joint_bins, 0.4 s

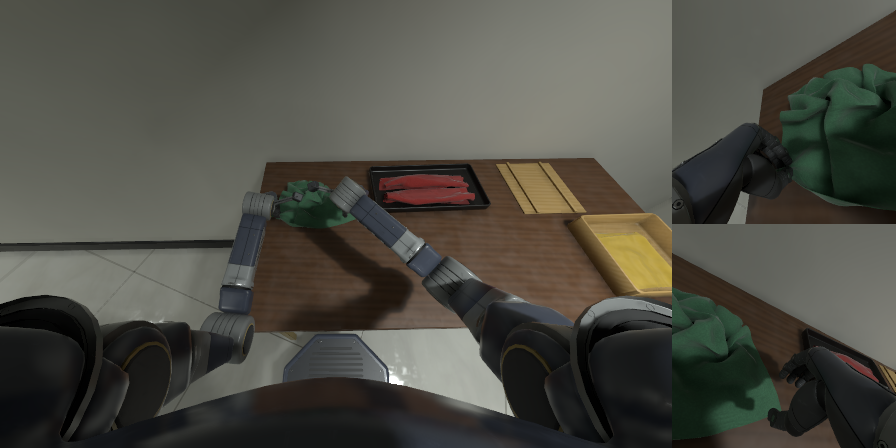R joints 6 38 -55 74 -3 -79 66, 570 -40 51, 2 3 -100, 95 -31 1, 45, tips 15 17 124, 21 77 125, 4 77 125, -13 77 122, -28 79 110. L joints 8 18 -14 81 -10 -63 26, 566 211 13, 2 -3 -100, -95 -31 -1, 0, tips 15 -42 122, 21 -56 124, 4 -58 124, -12 -55 121, -28 -56 110. Torso joints 645. Base. Head 0 57. Camera 103 0 673, 54 0 -84, 0 -100 0

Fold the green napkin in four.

121 127 127 116 123 132 143 121 128 128 128 128 128 128 128 128 128 128 128 128 128 128 128 128 128 128 128 128 128 128 1 128 128 128 128 128 128 128 128 128 128 128 128 128 128 128 128 128 128 128 128 128
